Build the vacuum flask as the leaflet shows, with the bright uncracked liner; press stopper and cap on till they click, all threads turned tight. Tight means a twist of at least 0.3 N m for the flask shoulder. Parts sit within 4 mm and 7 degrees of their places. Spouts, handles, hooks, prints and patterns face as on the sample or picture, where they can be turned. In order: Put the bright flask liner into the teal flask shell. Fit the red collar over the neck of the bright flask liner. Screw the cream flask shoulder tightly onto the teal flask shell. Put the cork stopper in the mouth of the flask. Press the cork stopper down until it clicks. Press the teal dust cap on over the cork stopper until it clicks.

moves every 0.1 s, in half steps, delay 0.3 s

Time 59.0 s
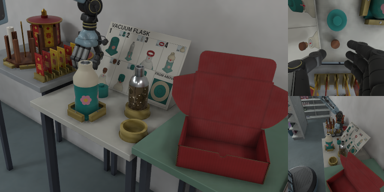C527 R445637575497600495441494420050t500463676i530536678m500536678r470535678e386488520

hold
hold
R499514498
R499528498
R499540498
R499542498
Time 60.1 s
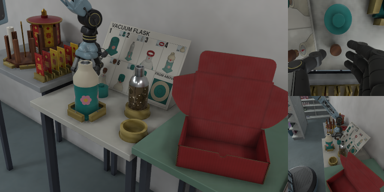C527 R444649574497600496441495420050t500463676i530536678m500536678r470535678e389498520

Rt500504500i500495500m500495500r500495500
Rt500504500i500496500m500496500r500495500
Rt500504499i500498499m500497499r500497499
Rt500513496i500493498m500493498r500494498
Rt500521492i500490496m500488496r500491496
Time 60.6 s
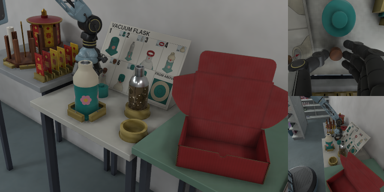C527 R444653574497600496441495420032t500471676i530526678m500526678r470527678e390501520

R502496500t500517493i500492497r500493497
R502482500t500514496i500494499m500485496r500495499
R500462498t500508498i500499501m500486497r500499501e484474500
R500434498t500506499i500501501r500501501
R499412496t500503499i500503501m500487497r500502501
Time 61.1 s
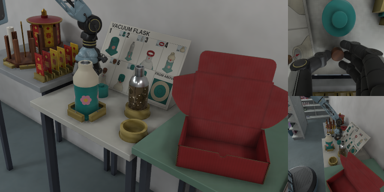C527 R444653574497600496441495420027t500478673i530517675m500529679r470518675e390501520

R499394494t500501500i500504501m500489497r500504501
R501390486t500499500i500504501m500491497
R504388476t500499500i500504501m500492498r500504501
R504392468i500503501r500503501
R507398456t500503499i500501501m500492498r500501501
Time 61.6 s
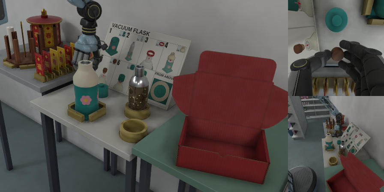C527 R444633573497600497441495420029t500476675i530518676m500528679r470519676e384481519

R508404444t500507498i500499500m500491498r500499500e480412474
R510414428t500509497i500497499r500498499
R510424418
R513438406t500507499r500499500
R516450401t500506499
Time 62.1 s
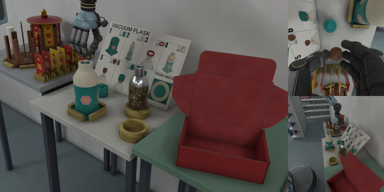C527 R446607562497600497441496420029t500474675i530520677m500526678r470521677e380456513

R515458397t500505499i500501500
R515460397t500504499i500501501m500492498r500501501
R513464406t500502499i500502501m500493498
R511470420t500501500i500502501m500494498r500502501e506458477
R508480444i500502500r500502500
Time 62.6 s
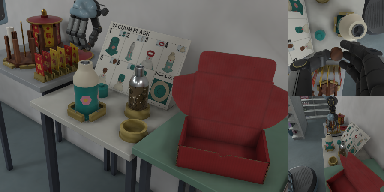C527 R449593538497600497441496420029t500475676i530519676m500527679r470520677e382436504

R505488464t500501500m500495499
R502494482i500502500
Rm500495499
R500500498498500500500t500503499i500500501
Rt500504499i500499500m500494498r500499500
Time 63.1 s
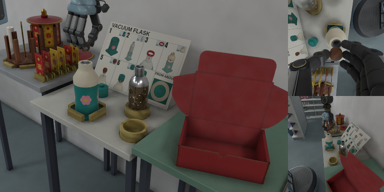C527 R451587522497600497441495420030t500473676i530521677m500526679r470523678e384428500

R500504500
R498516500t500505499
R498530501t500504499
R496540501m500495499
R498542500
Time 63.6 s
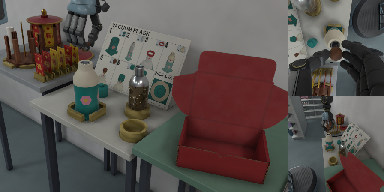C527 R451587522497600496441495420029t500473676i530521677m500525678r470522678e384430501

R499536498t500503499
R500526500r500501500
R500520500t500502499m500495499
R500520500
R500520500
